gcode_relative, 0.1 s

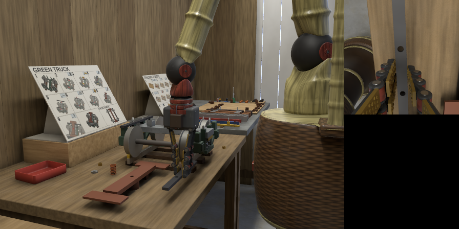R 370 262 64, 0 0 -100, 100 0 0, 17. Base. Camera 62 1103 364, 37 -92 -16, -93 -37 -1

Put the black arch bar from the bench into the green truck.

G91 G1 X-0.4 Y-2.8 Z24.2 A0.0 B0.0 C0.0 S9.4
